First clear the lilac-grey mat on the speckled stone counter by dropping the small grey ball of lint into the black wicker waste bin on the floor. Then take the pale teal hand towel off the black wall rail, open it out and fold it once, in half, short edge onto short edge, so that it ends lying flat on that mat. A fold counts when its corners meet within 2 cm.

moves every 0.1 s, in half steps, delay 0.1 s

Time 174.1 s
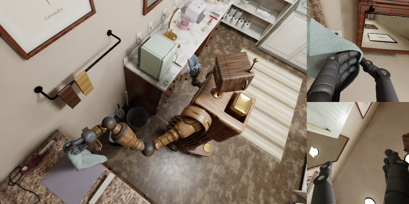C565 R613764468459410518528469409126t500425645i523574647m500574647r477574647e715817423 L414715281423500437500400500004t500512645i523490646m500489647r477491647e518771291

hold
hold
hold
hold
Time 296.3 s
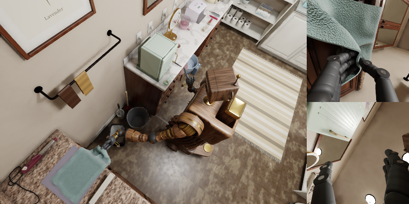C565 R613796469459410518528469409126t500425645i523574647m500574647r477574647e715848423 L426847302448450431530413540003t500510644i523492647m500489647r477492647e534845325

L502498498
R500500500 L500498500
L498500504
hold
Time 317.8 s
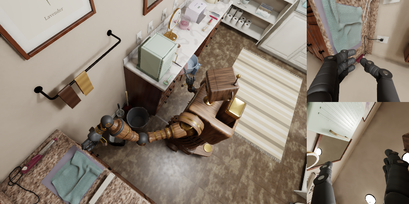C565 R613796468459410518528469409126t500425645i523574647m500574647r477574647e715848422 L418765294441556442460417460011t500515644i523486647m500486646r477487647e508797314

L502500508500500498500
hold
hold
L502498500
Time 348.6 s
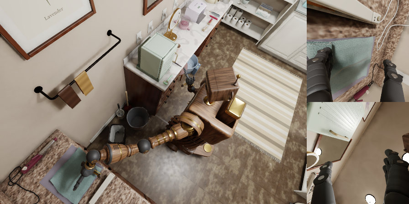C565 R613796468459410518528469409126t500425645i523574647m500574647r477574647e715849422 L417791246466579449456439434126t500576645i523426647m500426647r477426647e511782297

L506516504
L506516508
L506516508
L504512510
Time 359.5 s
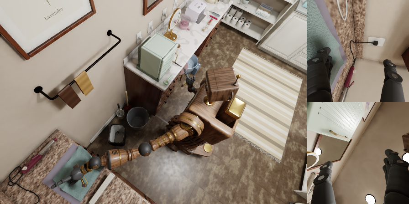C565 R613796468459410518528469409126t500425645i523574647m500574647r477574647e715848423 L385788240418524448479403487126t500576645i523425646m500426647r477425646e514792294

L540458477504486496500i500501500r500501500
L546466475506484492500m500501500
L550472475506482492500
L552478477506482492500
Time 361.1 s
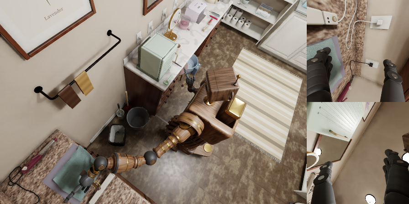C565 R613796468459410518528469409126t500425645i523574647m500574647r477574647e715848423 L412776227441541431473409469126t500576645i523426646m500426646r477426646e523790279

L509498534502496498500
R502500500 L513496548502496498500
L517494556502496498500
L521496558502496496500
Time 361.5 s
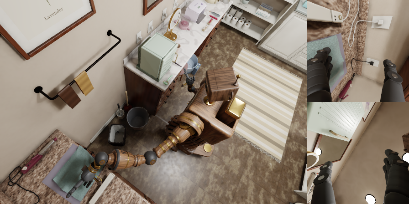C565 R613796468459410518528469409126t500425645i523574647m500574647r477574647e715848423 L414776235443543430473410467126t500576645i523426646m500426646r477426646e523791279

L521496558502496496500
L519498560504494498500
L519498560
L519500560502496498500
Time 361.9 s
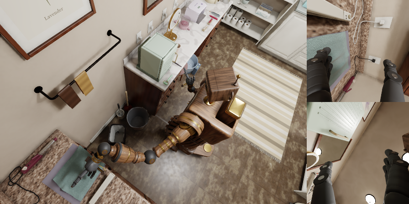C565 R613796468459410518528469409126t500425645i523574647m500574647r477574647e715848423 L418775248446545429473411464126t500576645i523426646m500426646r477426646e522794280

L517506558502494498500
L515508558504494498500
L515510558504496498500
L511516560504496498500
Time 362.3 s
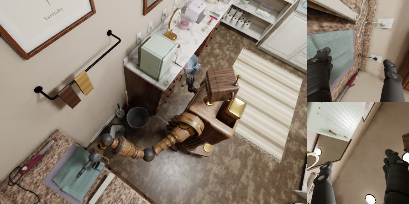C565 R613796468459410518528469409126t500425645i523574647m500574647r477574647e715848423 L423777261449547428473412461126t500576645i523426646m500426646r477426646e520798285

L509520562504496498500
L507526558504496498500
L505534548506496498500
L499544534506496496500
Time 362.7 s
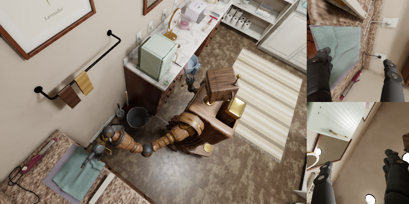C565 R613796469459410518528469409126t500425645i523574647m500574647r477574647e715848423 L424782274452550428473413458126t500576645i523426646m500426646r477426646e517804293

L496552520504496494500
L494550506502496496500
L494538496
L494522490500498500500
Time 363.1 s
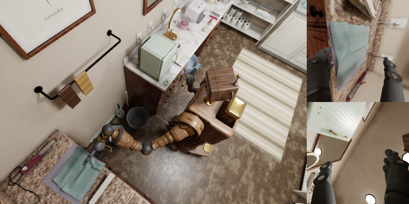C565 R613796468459410518528469409126t500425645i523574647m500574647r477574647e715848423 L423793278455553428472415455126t500576645i523426646m500426646r477426646e517808297

L494510490
R500500500 L492504492
L490500492500502500500
L490498492
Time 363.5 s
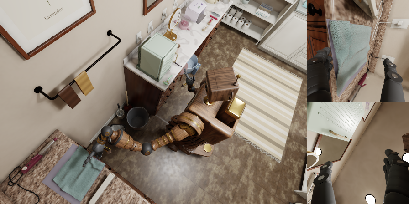C565 R613796468459410518528469409126t500425645i523574647m500574647r477574647e715848423 L421795276456553428472415455126t500576645i523426646m500426646r477426646e517809297

L490498492500502500500
L490498494500502500500
L490498492500502500500
L490500492500502500500
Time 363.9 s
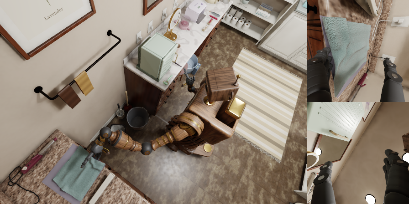C565 R613796468459410518528469409126t500425645i523574647m500574647r477574647e715848423 L419795274455553428471415455126t500576645i523426646m500426646r477426646e517808297

L488502492500502500500i500501501
L486502490
L486502490500502502500
Li500502501
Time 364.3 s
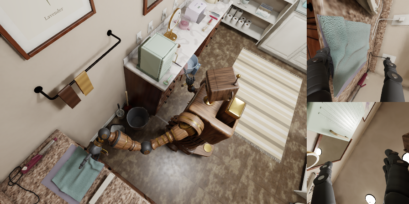C565 R613796469459410518528469409126t500425645i523574647m500574647r477574647e715848423 L417794273454554429470416455126t500576645i523425646m500426646r477426646e516807298

hold
L498504498i500503501
hold
L498502496
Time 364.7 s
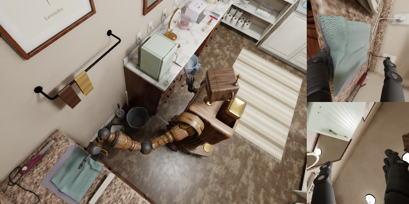C565 R613796469460410518528469409126t500425645i523574647m500574647r477574647e715848422 L417794273454554430470416455126t500576645i523425646m500426646r477426646e516806298

L498502498498502502500i500503501
L506494506
L514484518
L517470534498502502500i500500501
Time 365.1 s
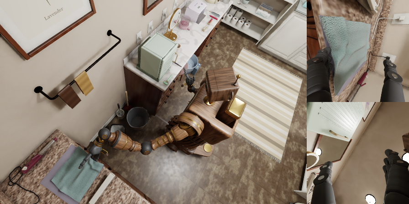C565 R613796468459410518528469409126t500425645i523574647m500574647r477574647e715848423 L417794273453553430470415456126t500576645i523427647m500426646r477426646e516807297

L517460544496506504500i500499499
L515456546494508504500i500499499
L513456544494508504500
L511458546494510504500
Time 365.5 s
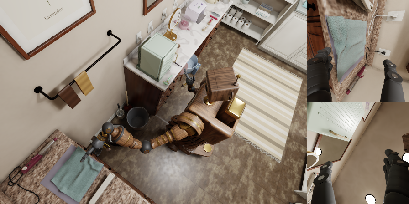C565 R613796468459410518528469409126t500425645i523574647m500574647r477574647e715848423 L421785282449550430470413460126t500576645i523427647m500426646r477426646e515808300

L509460550494512506500
L507462550494512506500
L505464552494512506500
L501466554494514506500
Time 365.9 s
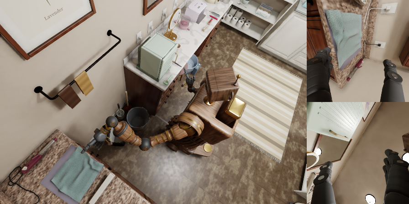C565 R613796468459410518528469409126t500425645i523574647m500574647r477574647e715848423 L422777293441545433471411466126t500576645i523426646m500426646r477426646e514809305

L501468554494514508500
L501468554494514508500
L501468552494514508500
L501474544494512506500
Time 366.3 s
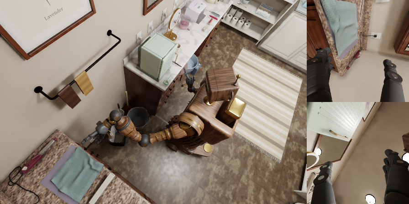C565 R613796468459410518528469409126t500425645i523574647m500574647r477574647e715848423 L422769306432538438472408474126t500576645i523426646m500426646r477426646e512810312

L501480532494508504500
L502488516
L500496504500502502500
L498502504
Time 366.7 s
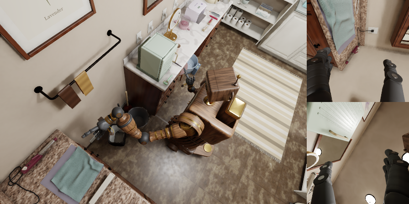C565 R613796468459410518528469409126t500425645i523574647m500574647r477574647e715848423 L423766311428535440473406478126t500576645i523426646m500426646r477426646e512811317

L498500504
hold
hold
hold
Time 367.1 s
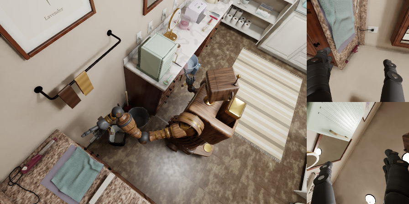C565 R613796469459410518528469409126t500425645i523574647m500574647r477574647e715848423 L422766312427534440474406478126t500576645i523426646m500426646r477426646e512811318

hold
L502500494
hold
L502500498
hold
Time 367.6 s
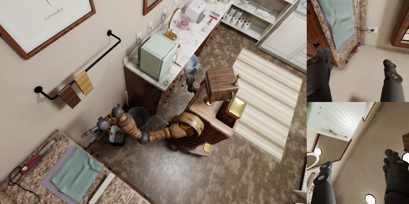C565 R613796468459410518528469409126t500425645i523574647m500574647r477574647e715848423 L422766311427534440474406478126t500576645i523426646m500426646r477426646e512811317

hold
hold
hold
hold
hold
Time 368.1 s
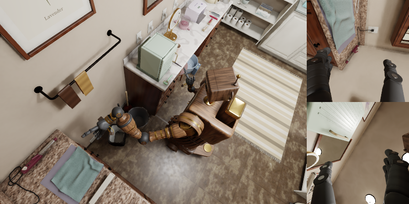C565 R613796468459410518528469409126t500425645i523574647m500574647r477574647e715848423 L422766311427534440474406478126t500576645i523426646m500426646r477426646e512812317

hold
hold
R502498498
L500498500
L498500500
hold
hold
hold
L500500500
hold
R502500500
done
